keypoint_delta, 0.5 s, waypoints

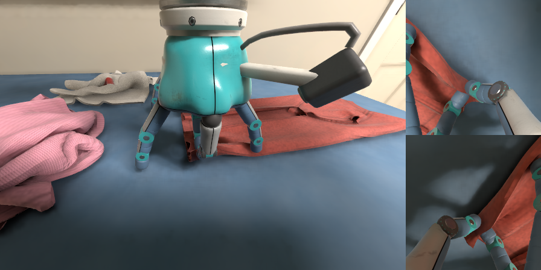R -28 126 280, 0 100 0, 19 0 -98, 1, tips 0 2 121, 76 0 122, 0 16 121, -75 0 122. L 0 127 127, -1 100 0, 19 0 -98, 0, tips 0 -3 120, 76 0 121, 0 -16 121, -75 0 122. Base. Head 9 37. Camera 147, 0 61 80, 100 0 0

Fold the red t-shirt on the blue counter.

R495469498472498491470498499t500522481i500500500m500466475r500500500 L495470499471498494471499494t500480482i500500501m500532476r500500500 B500500500
